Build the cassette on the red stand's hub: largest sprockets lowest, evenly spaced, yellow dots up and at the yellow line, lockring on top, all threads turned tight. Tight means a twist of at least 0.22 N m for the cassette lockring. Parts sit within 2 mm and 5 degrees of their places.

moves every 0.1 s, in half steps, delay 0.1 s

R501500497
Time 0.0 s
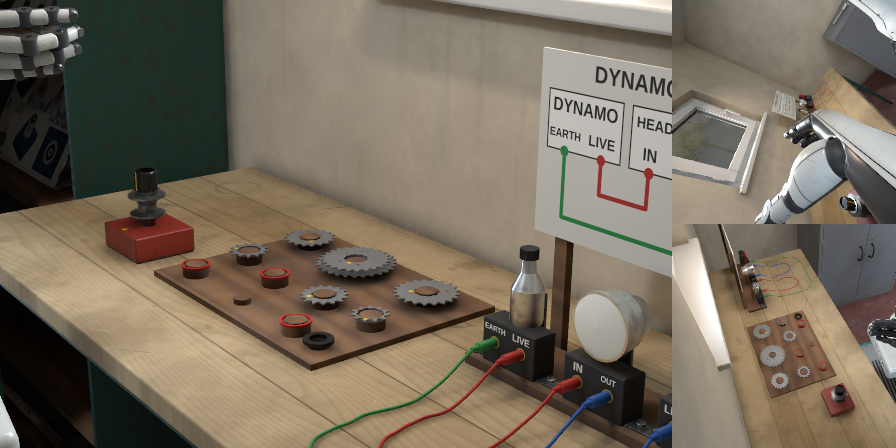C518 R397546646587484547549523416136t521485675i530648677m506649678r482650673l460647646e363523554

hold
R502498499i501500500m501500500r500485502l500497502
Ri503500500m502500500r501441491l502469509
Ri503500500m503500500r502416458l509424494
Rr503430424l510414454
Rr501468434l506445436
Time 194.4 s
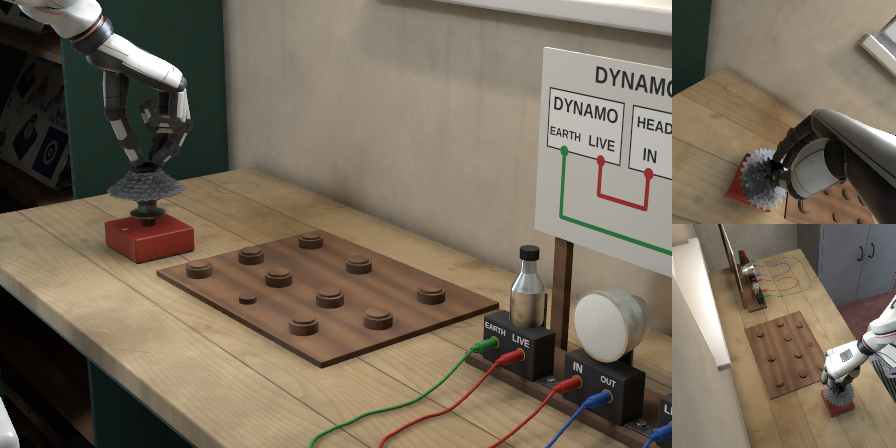C518 R427604662499600501591501541010t520551676i534583678m509582678r486557594l469555585e363523547

R498520496496590497500m499501501
R498520496495592498500t502498501m499502501
R498520496495590498500t502497501
R497520499493590499500
R497520499494590501500t503497501
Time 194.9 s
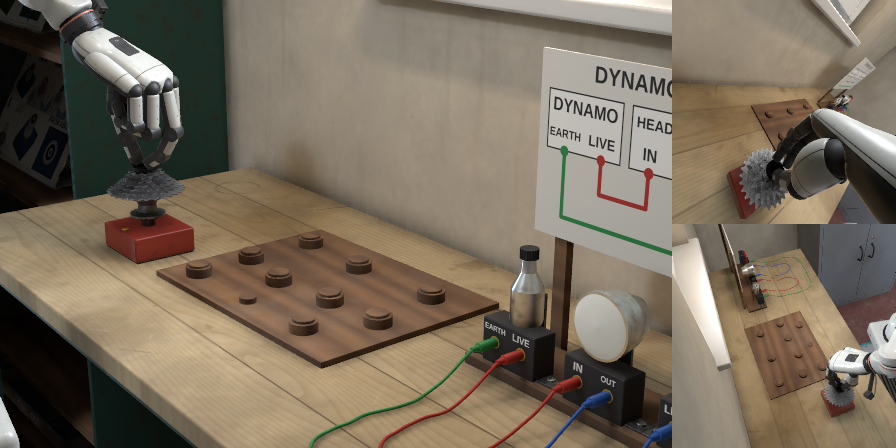C518 R426604662500600503591501458010t520551676i534583678m508582678r486557594l469555585e369525567

R499518498494592501500m501502501
R499518498494592501500
R498516501494590501500t503496502
R500506500494568501500m500502501
R502494499496538502500
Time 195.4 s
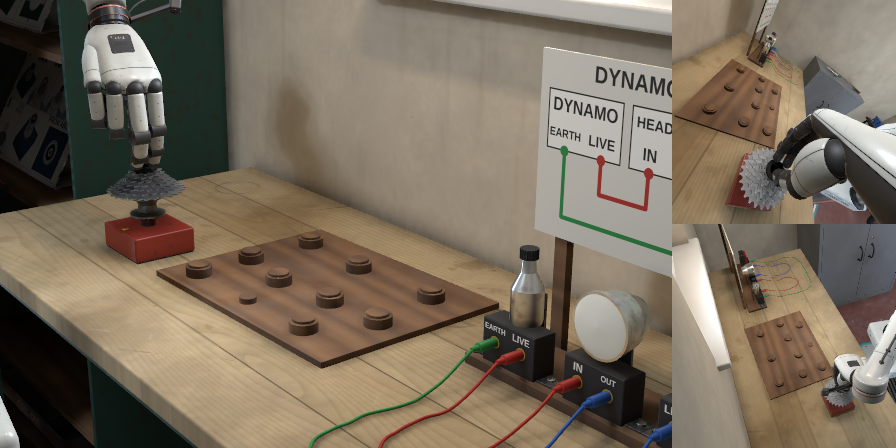C518 R425604662501600502529501404010t521552676i534583678m509583678r486557594l469555585e377534592

R502492499498506501500t503495501
R502494499498482501500t500499500m500499500
R500498496498452501500t498502499m500499499
R500498496500428500500
R501496497502418499500
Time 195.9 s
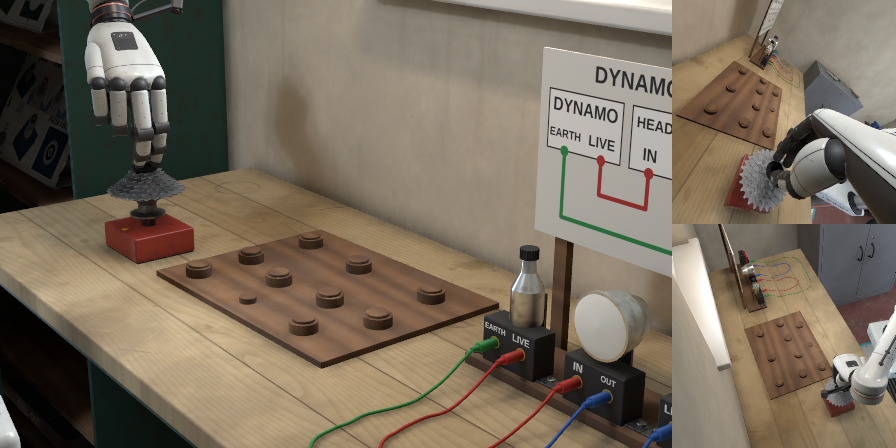C518 R426603662500600500537500407015t523548678i534583678m509584678r486557594l469555585e378534592

R501496497504414498500
R501498497504416500500
R500496500504414500500
R502496499504414498500
R501496497504416498500
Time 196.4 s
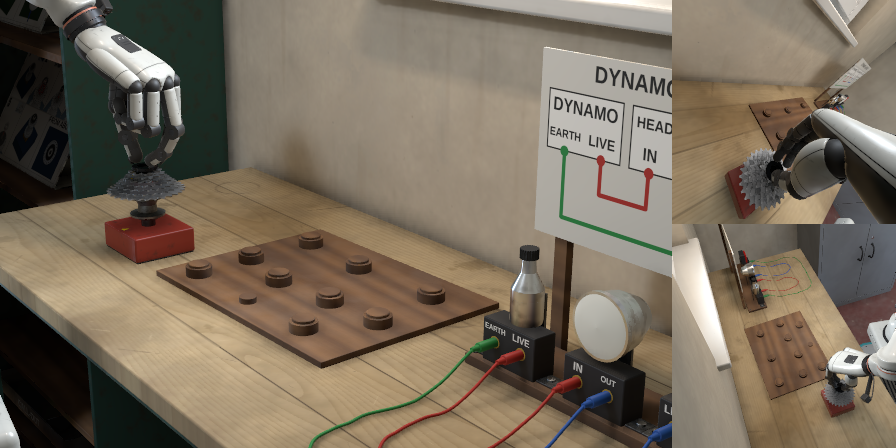C518 R426603662499600499593501463013t521549677i534583678m509583678r486557594l469555585e369525570

R502496499504416500500
R500496500504416500500
R500496500506420499500
R502494499506428499500
R504504498506448499500
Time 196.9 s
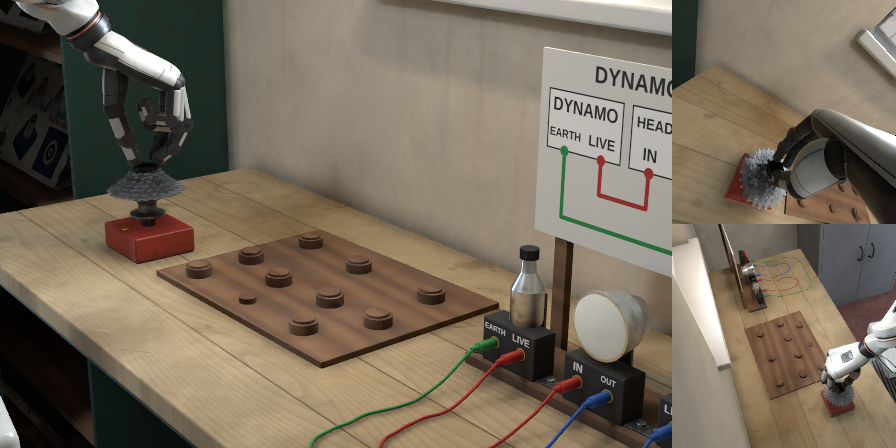C518 R426603662500600498588501547013t521549677i534583678m509583678r486557594l469555585e364523549

R504518498504472500500
R501520497503508501500
R499522494500544500500t500501500
R499520494499568498500
R500520496499582498500
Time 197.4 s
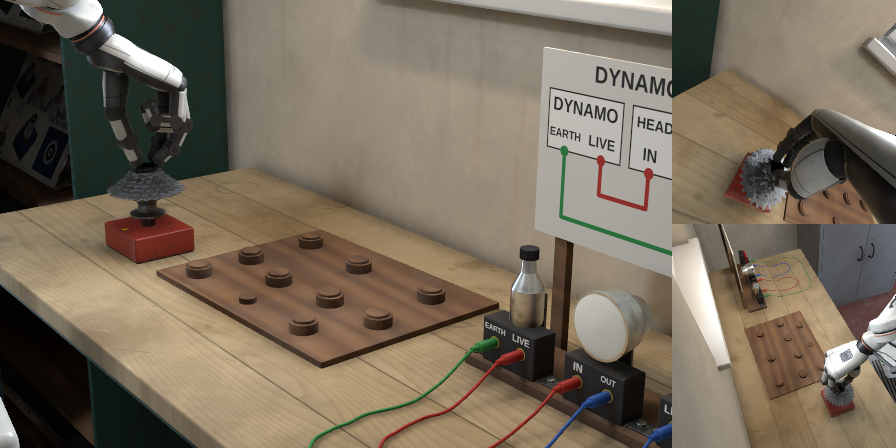C518 R426604662499600500586501551012t520550676i534583678m509583678r486557594l469555585e363523547

R501520497497590499500
R501520497495592498500t502499500
R501520497495592498500
R499518498495592498500m500500501
R499518498493590499500t503500501
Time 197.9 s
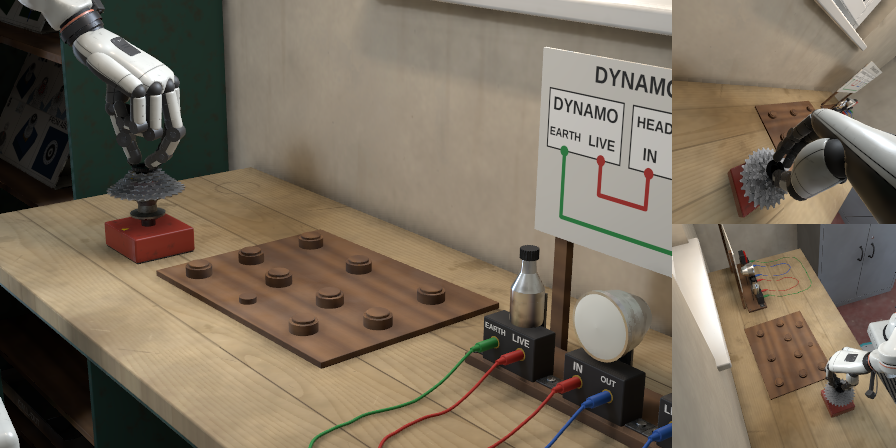C518 R426604662499600503593502462012t520550676i534583678m509583677r486557594l469555585e368525566

R499518498493590499500
R499518498493590499500
R499518498494592501500
R500510500494578501500t503499501
R502498499494548501500t504499500
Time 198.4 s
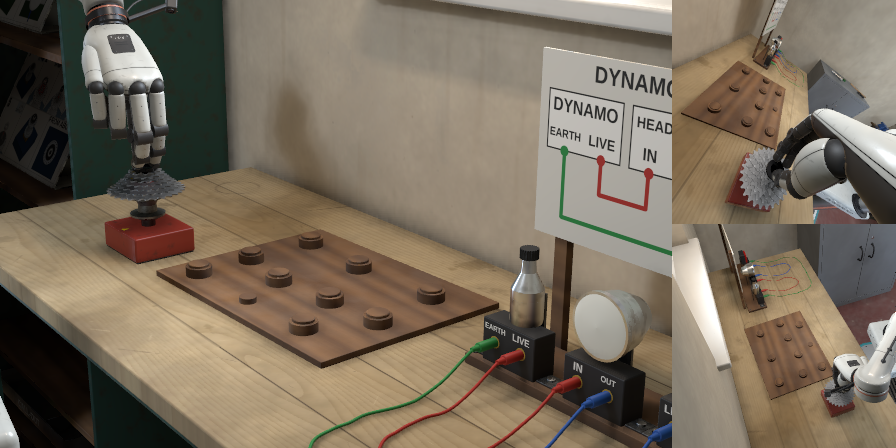C518 R425604662500600502533502406011t520550677i534583678m509583678r486557594l469555585e377533590

R501492497496516502500
R501492497498490501500t501499500
R500496496500462500500t498500500
R500500496500434500500
R501498497502418499500t498501500
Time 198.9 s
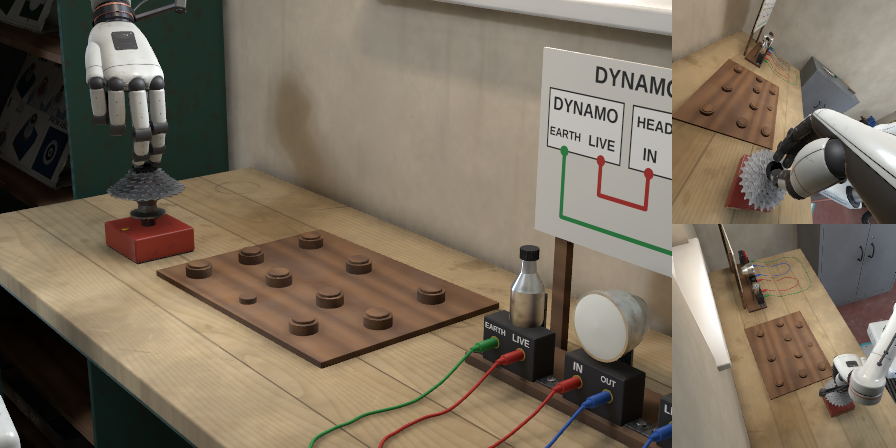C518 R425603662499600500540500408013t523549677i534583678m509583678r486557594l469555585e378535593

R501496497502416499500
R501496497504416498500
R502496499504416500500
R500496500504416500500
R502496499504416498500
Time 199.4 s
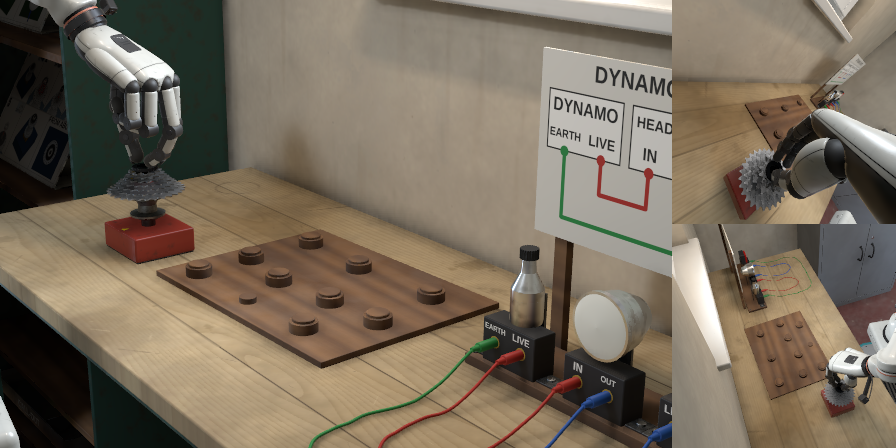C518 R426603662499600499591500458012t522550677i534583678m509583678r486557594l469555585e370526572

R501496497504414498500
R500496500504416500500
R500496500507420501500
R502494499506426499500
R504494498506444499500
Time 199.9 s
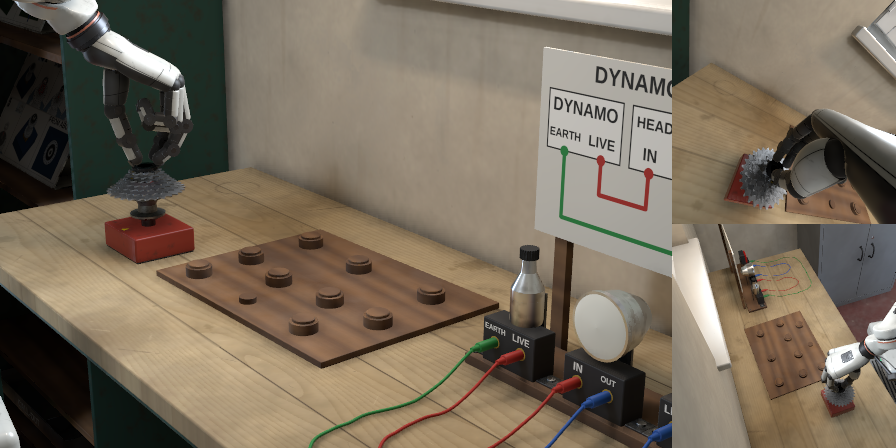C518 R426604662499600498590501544012t522550677i534583678m509583678r486557594l469555585e364523550

R504494498504474500500
R502496499504494500500
hold
R501498497
R501504497500498500500
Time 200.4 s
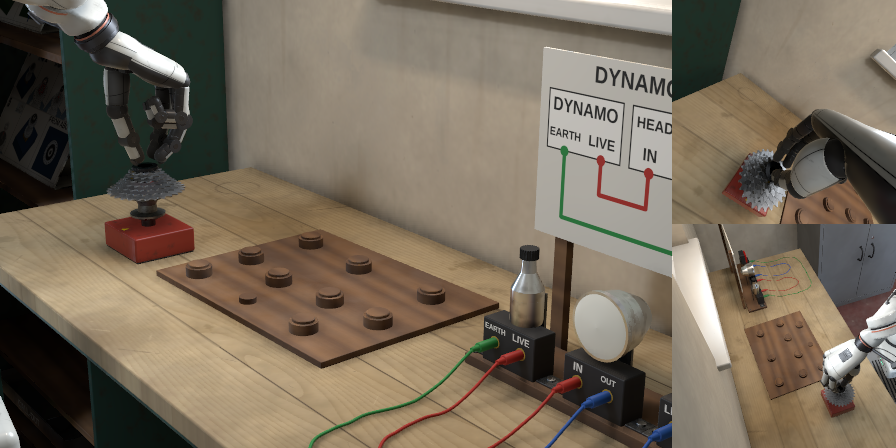C518 R427603663500600500580500560012t522550677i534583678m509583678r486557594l469555585e362524545

R499518498500492500500
R498524496500504500500
R499522494498534501500
R500522496498560501500t500499500
R500522496497578499500
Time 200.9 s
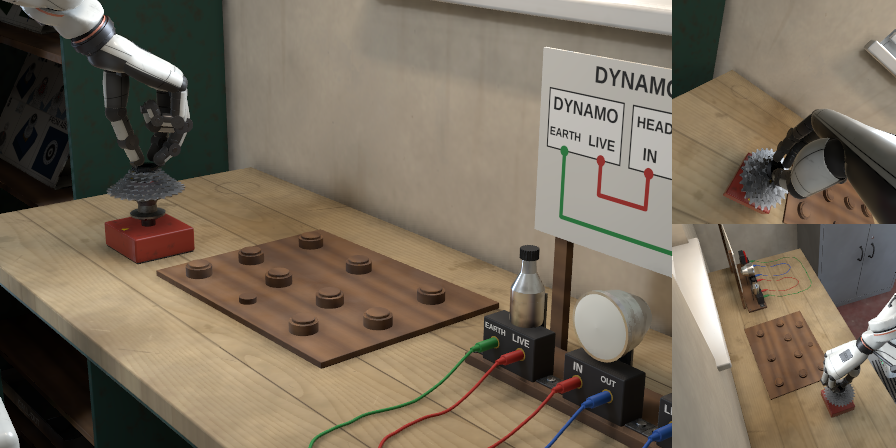C518 R426604662499600501588500548010t521551676i534583678m509583678r486557594l469555585e362523546

R500520496497586499500t501498500m500501500
R498520496495590498500
R498520496495592498500t501498501
R498520496495592498500t501497501
R499518498494590501500
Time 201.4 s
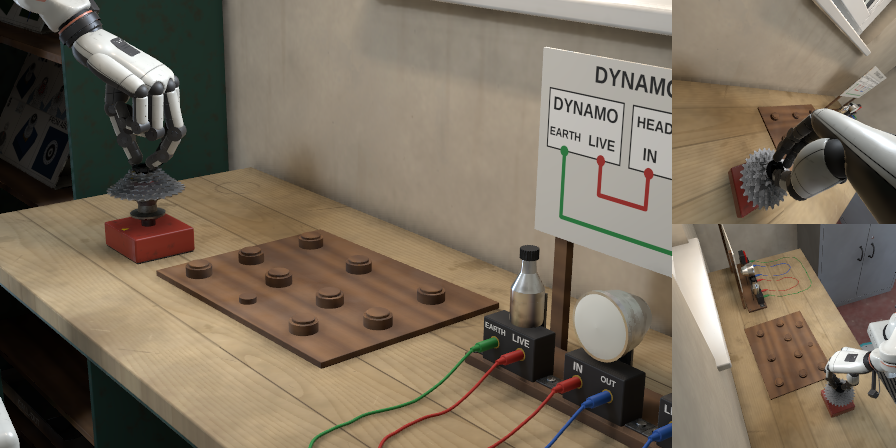C518 R426604662500600503594501467011t520551676i534583678m509583677r486557594l469555585e368524565

R497518499494590501500
R497518499494592501500t502497501m500501501
R497518499494590501500
R500514500494580501500t503496502
R500500500495556503500
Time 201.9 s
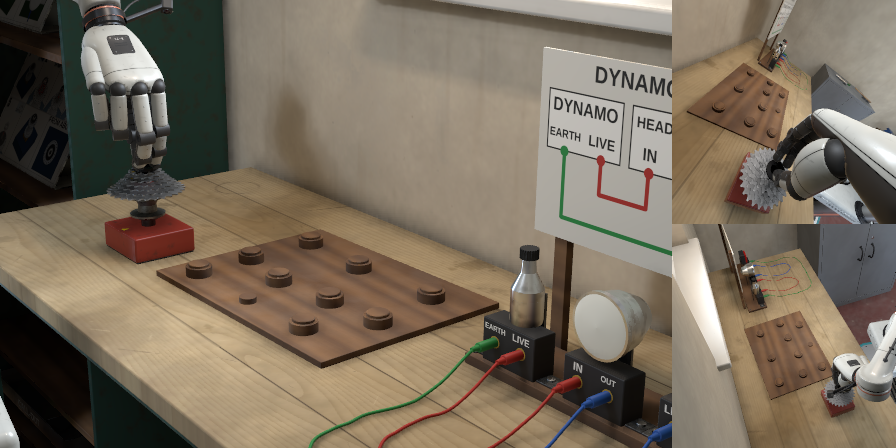C518 R425604662501600502538502407011t520551676i534583678m509583678r486557594l469555585e376533589

R502492499496528502500
R502492499498498501500
R501496497498470501500t499502499
R500498496500440500500
R500498496502422499500
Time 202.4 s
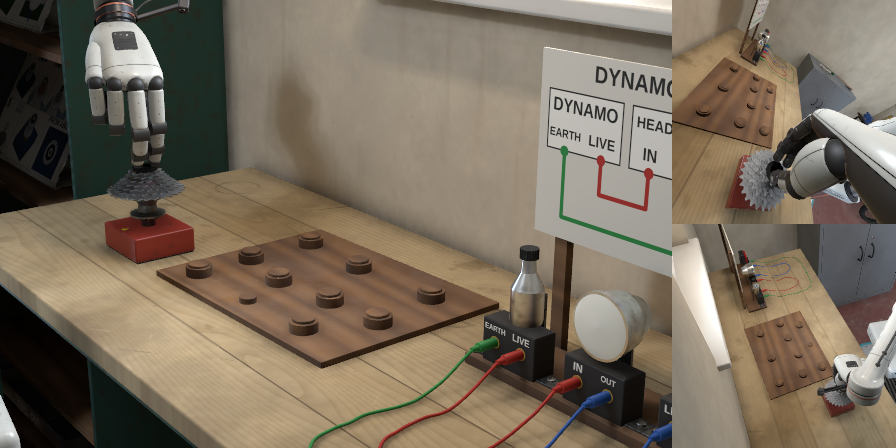C518 R426603662500600500536500407014t523548677i534583678m509584678r486557594l469555585e379536594

R501496497502416499500t499501500
R502496499502414499500
R499496498504416498500
R499496498504414500500
R502496499504414500500
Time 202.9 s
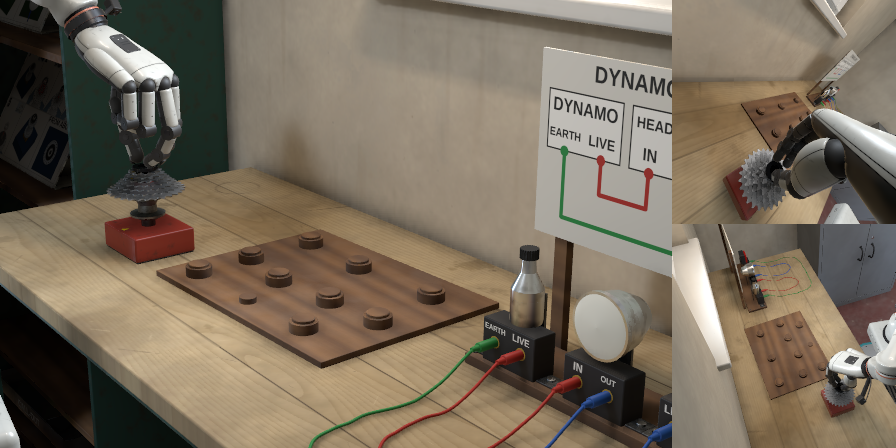C518 R426603662499600499592500461012t521550677i534583678m509584678r486557594l469555585e370526574

R502496499504414500500
R500496500504416500500
R502496499506418499500
R502496499506422499500
R502498499506434499500
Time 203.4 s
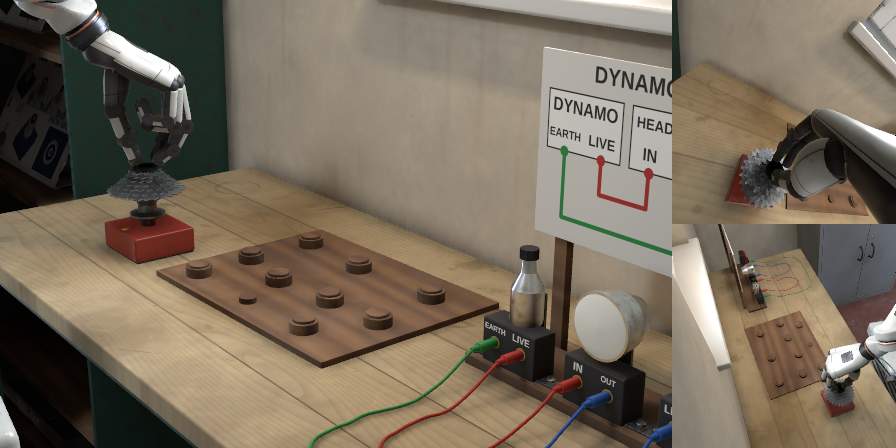C518 R427604662499600498592501540012t521550677i534583678m509584678r486557594l469555585e364523551

R502510499506458499500
R501520497504486500500
R500520496500522500500
R502520495500554500500
R500520496499574498500
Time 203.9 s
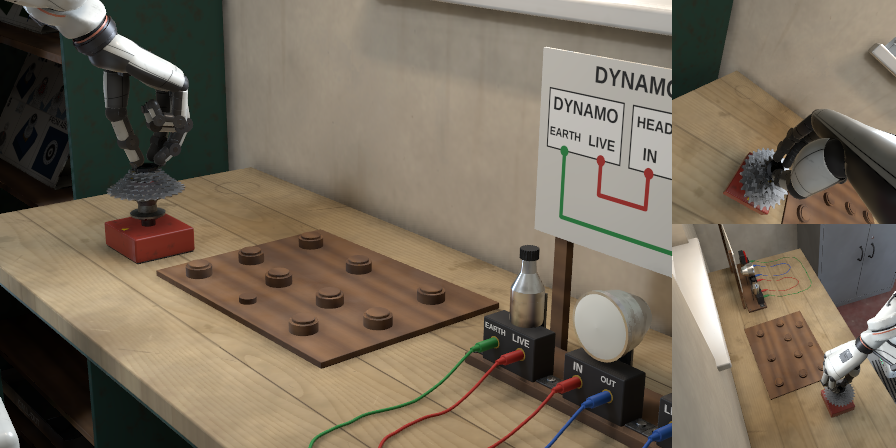C518 R426604662499600500585500552011t521551677i534583678m509583678r486557594l469555585e362523546

R500520496497586499500t501499500m500499500
R500520496497592499500
R498520496495592498500
R496520497493594499500t501499500
R496518497494592501500m500501500
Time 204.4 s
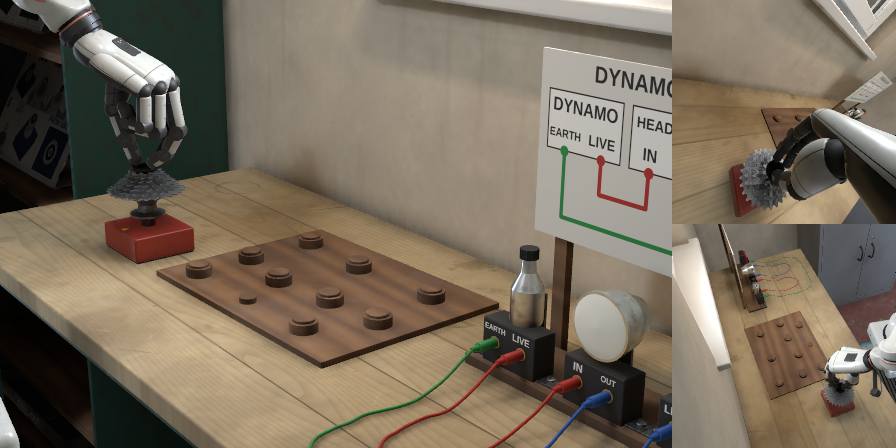C518 R426604662500600502598501481012t521550676i534583678m509582678r486557594l469555585e368524563

R499518498496592500500
R497518499496590500500t501499501
R497518499494590501500
R497516499495588503500
R500504500495564503500t502498501
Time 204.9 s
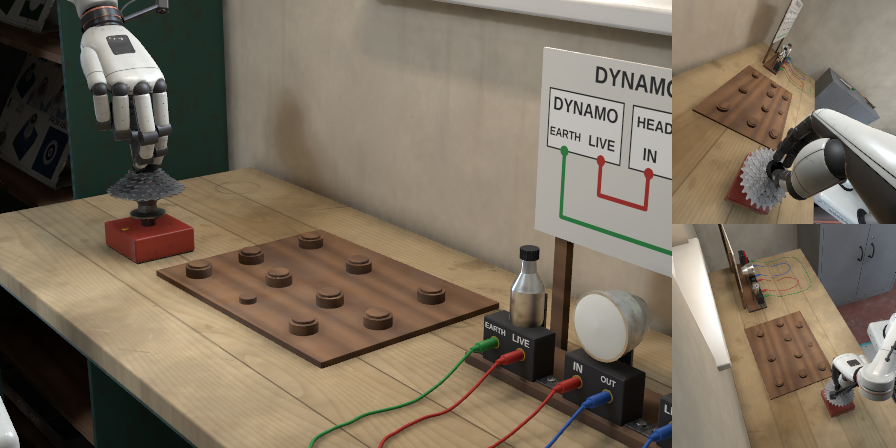C518 R425604662501600502542502409011t521551676i534583678m509583678r486557594l469555585e375532588

R502492499495538503500
R502492499498506501500
R501494497500478500500t499500500
R500498496500450500500
R500498496500428500500
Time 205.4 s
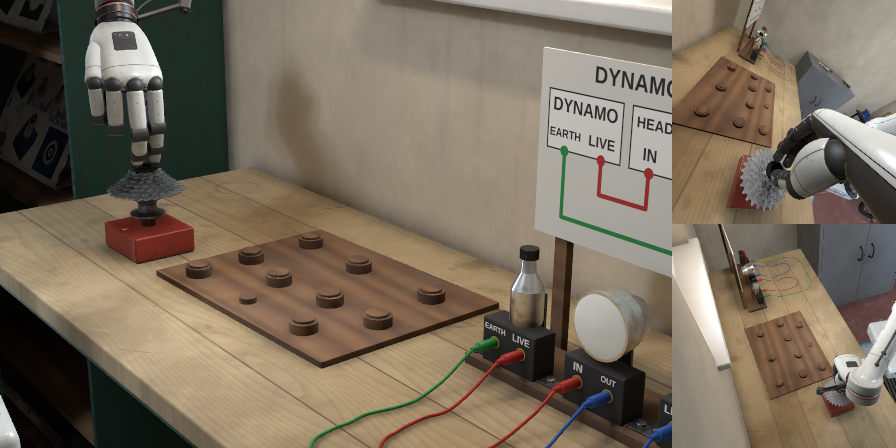C518 R425603662500600501527501404013t522549677i534583678m509584678r486557594l469555585e379536594

R500496496502418499500
R501496497502414499500
R502496499504416498500
R500496500504416498500
R501496497504414498500
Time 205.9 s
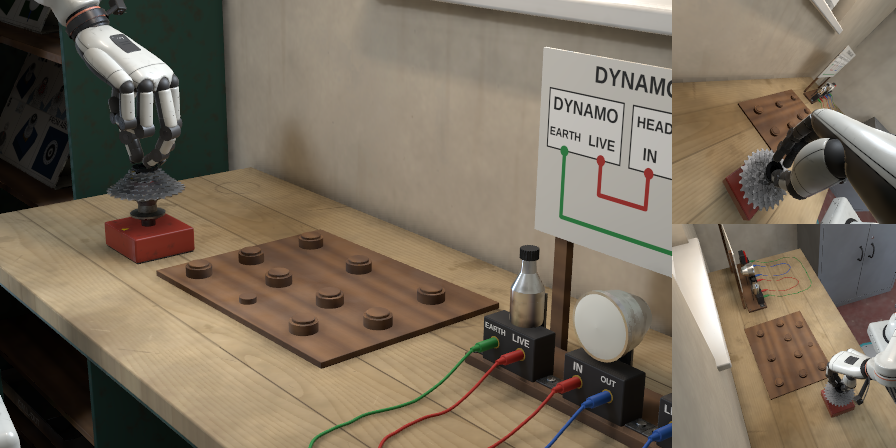C518 R426603662499600499590500456013t521549677i534583678m509584678r486557594l469555585e371527575

R501496497504414500500
R502496499504416500500
R500496500504416500500
R502496499504420500500
R502494499506428499500
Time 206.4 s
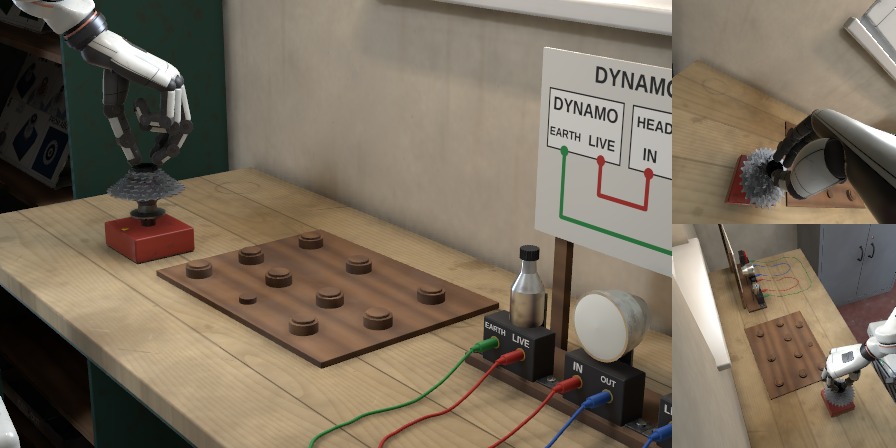C518 R426604662499600498593501536013t521549677i534583678m509584678r486557594l469555585e365523552

R502494499506456499500
R504494498506486499500
hold
hold
R499514498500494500500
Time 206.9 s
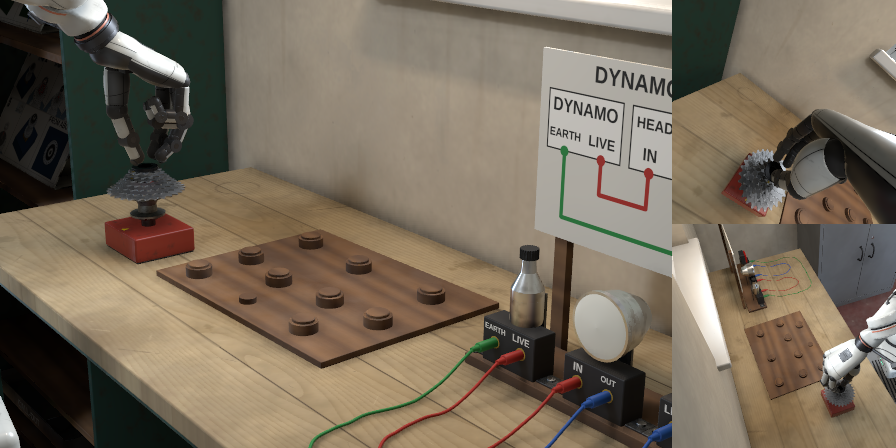C518 R427603663500600500580500560013t521549677i534583678m509584678r486557594l469555585e362524545

R499526498
R500520496501520502500
R501522493498550501500
R500522496497572499500t501500500
R500520496496586497500
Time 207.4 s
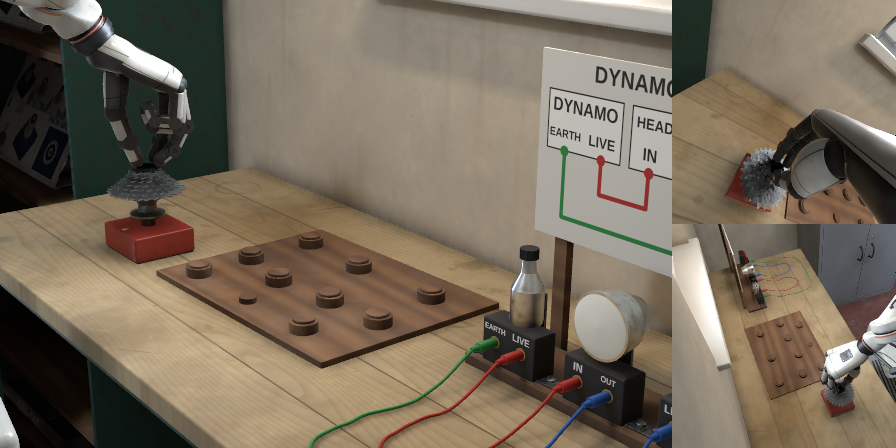C518 R426604662499600501591501542011t520551676i534583678m509583678r486557594l469555585e363523547

R498520496496592497500t502499501
R499520498495592498500t502498501
R499520498495592498500
R499520498493590499500t503498501
R499520498493590499500
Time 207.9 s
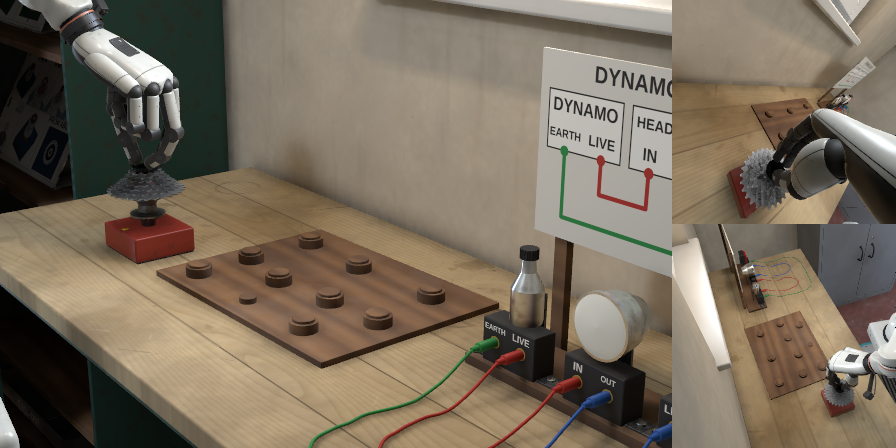C518 R426604662500600503591501458011t520551676i534583678m509583678r486557594l469555585e369525568

R499518498493592499500m500500501
R499518498494590501500t503497501
R500518500494588501500
R500508500494568501500t503497501
R500494500495540503500
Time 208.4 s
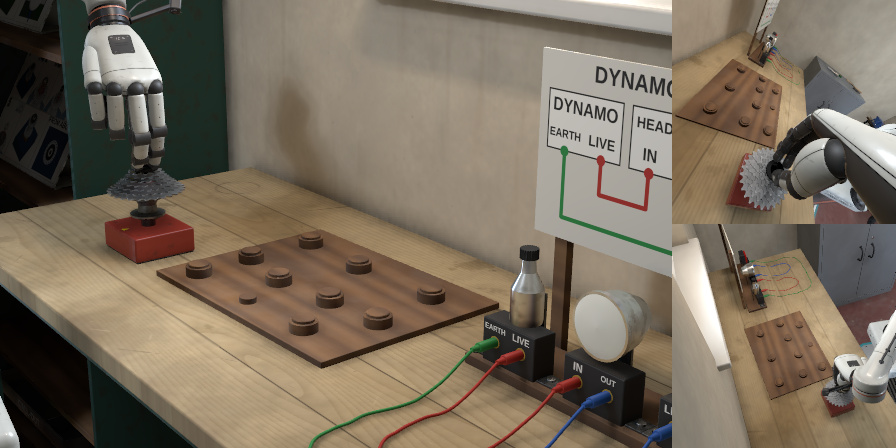C518 R425604662501600502530502405011t521551676i534583678m509583678r486557594l469555585e377534591

R502492499496508502500t503497501
R502494499498480501500t500500499
R500498496500452500500t498501500
R500498496502428499500t498502500
R501496497502418499500
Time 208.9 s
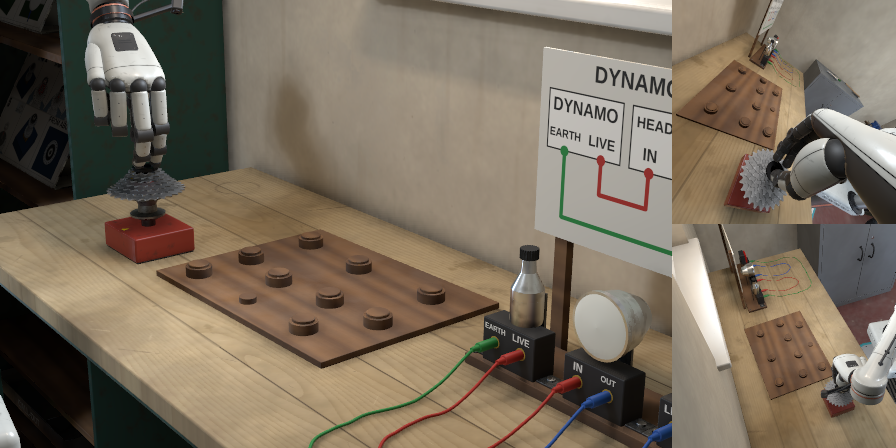C518 R426604662499600500544500410013t522549677i534583678m509583678r486557594l469555585e378534592

R501496497502416499500
R501496497502414499500
R500496500504416498500
R502496499504414500500
R502496499504416500500
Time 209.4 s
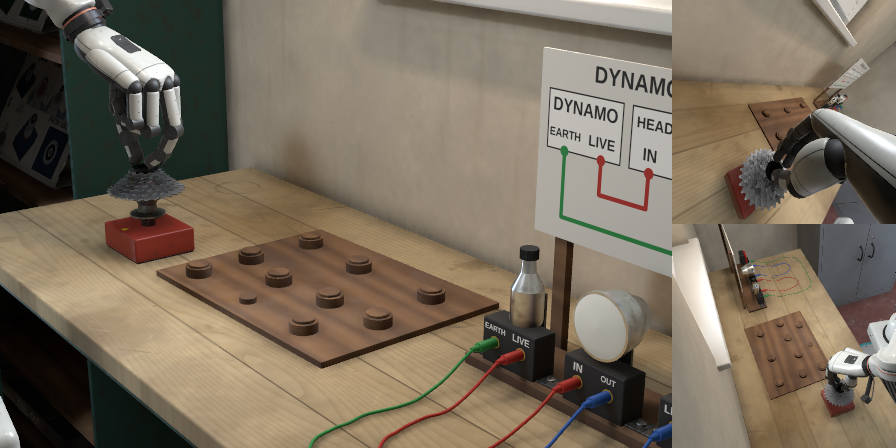C518 R426604662499600499596500471012t522550677i534583678m509583678r486557594l469555585e369526571

R502496499506416499500
R500496500506416499500
R502496499504422500500
R502496499504428500500
R502504499506446499500
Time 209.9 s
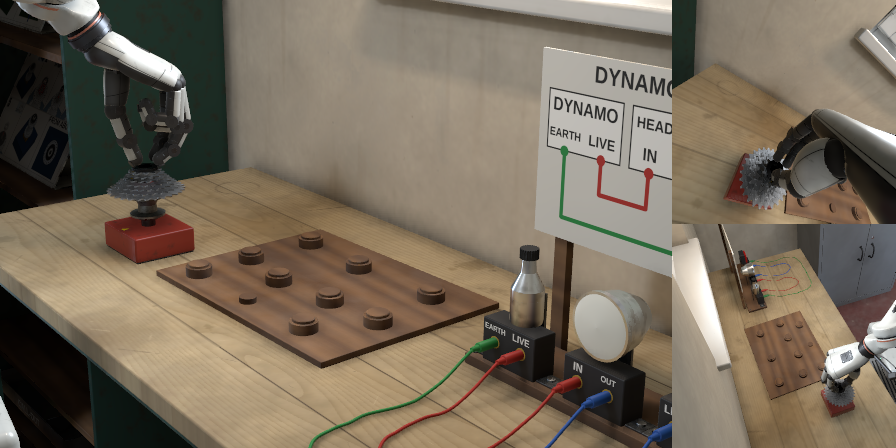C518 R426604662499600498588502547012t522550677i534583678m509583678r486557594l469555585e364523550

R501516497506472499500
R500520496503508501500
R502522495500544500500
R502520495499568498500t500499500m500500499
R500520496497582499500
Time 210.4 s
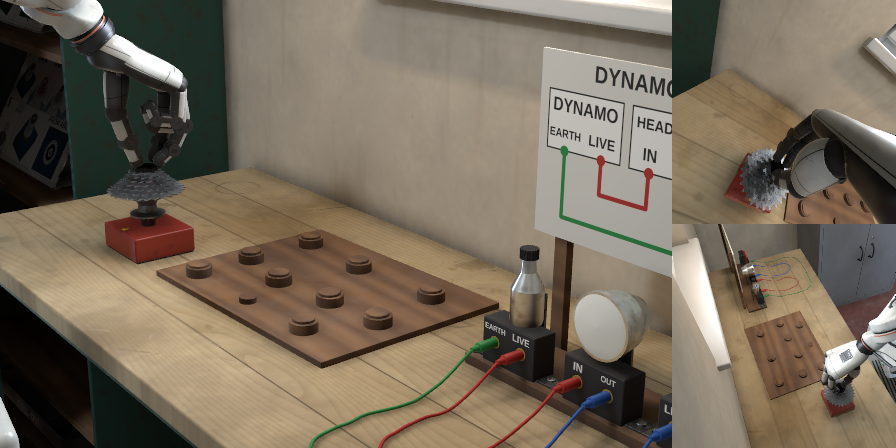C518 R426604662499600501589500545011t521551677i534583678m509583678r486557594l469555585e363523547

R500520496497590499500t501498500m500501500
R501520497496594497500
R499520498494592497500t502498500
R499518498493592499500
R499518498493590499500
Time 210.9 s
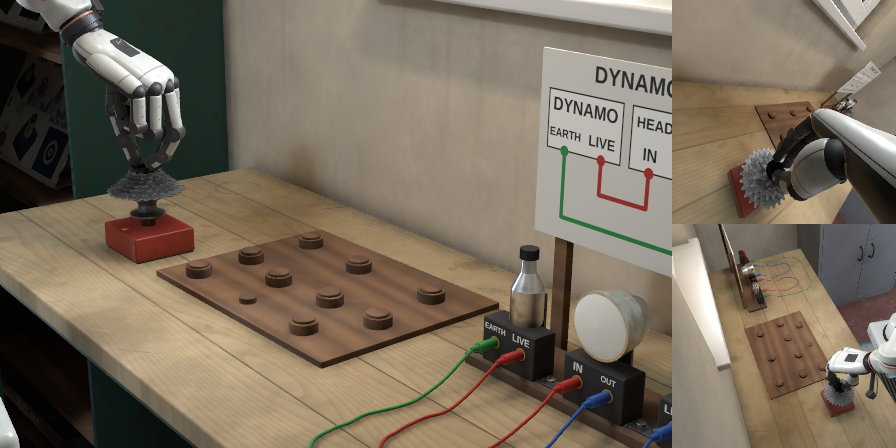C518 R426604662500600502593501463012t520550676i534583678m509583677r486557594l469555585e368525566

R499518498494592501500t503499501
R497518499494592501500t502501500i500498499m500499500r500500499l501500499
R497516499494592501500t502506499i499496499m500497499r500500496l501501497
R500510500496576500500t502510497i499494498m500495498l501501496
R502496499496550500500r500500496l501501496
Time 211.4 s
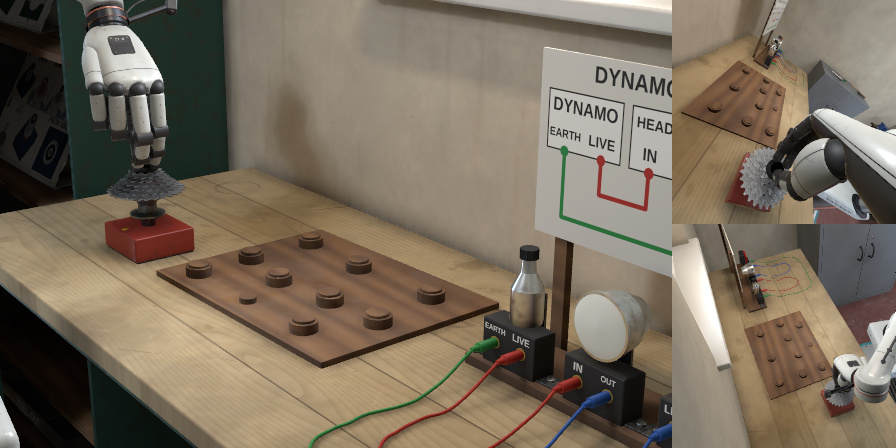C518 R425605662500600502540502408010t520551676i534582678m509582677r486557593l470556584e377533591

R501488497496518502500t502505499m500499500r500500496l501501496
R499490498498488501500t500491503i500503501m500505502r500500503l500500503
R500498496500462500500r500500503l500498504
R500500496500436500500
R501496497500420500500r500500502l500499502
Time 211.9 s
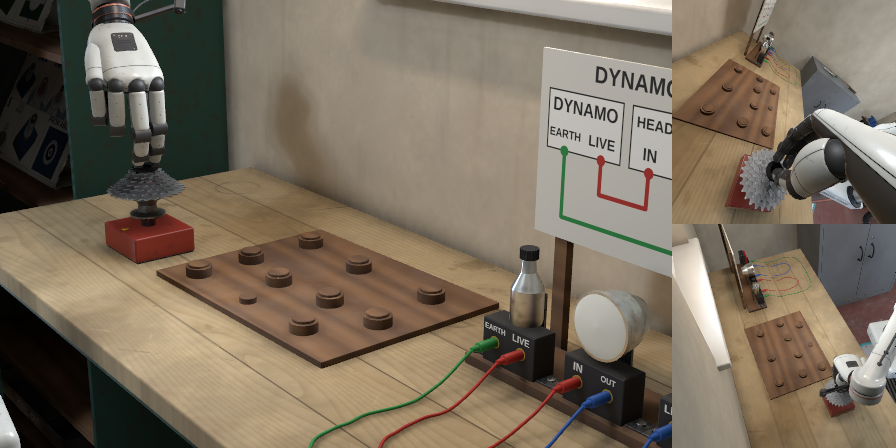C518 R426604662500600500540500408010t522551676i533582678m509583678r486557592l470555583e378535593

R501496497502416499500
R501496497504414498500
R502496499504416500500
R502496499504416500500
R502496499504416498500
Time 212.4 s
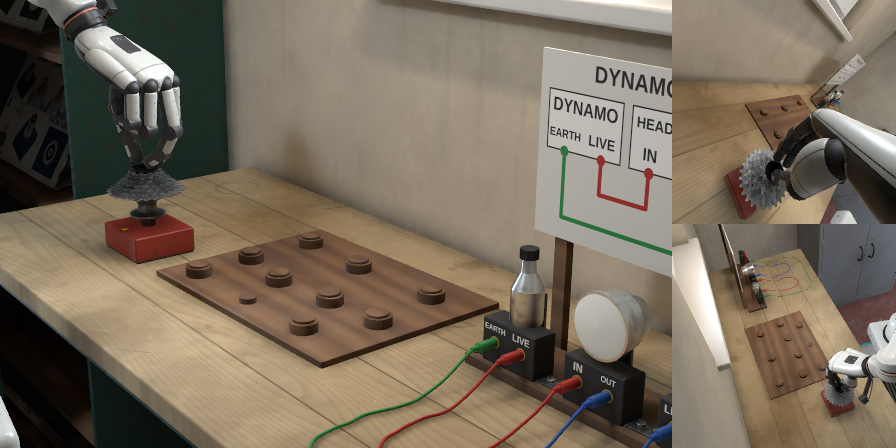C518 R426604662499600499591500458012t522550676i533583678m509583678r486557593l469555585e370526572

R500496500504414498500
R500496500504416500500
R502496499504420500500
R502494499506424499500
R502494499506444499500
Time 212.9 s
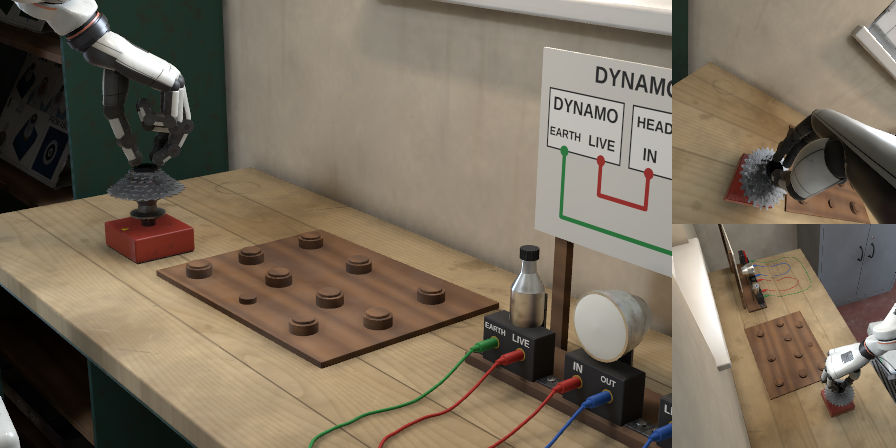C518 R426604662500600498590501544012t522550676i533583678m509583678r486557594l469555585e364523550

R504494498506474499500
R504496498504494500500
R501498497
hold
hold
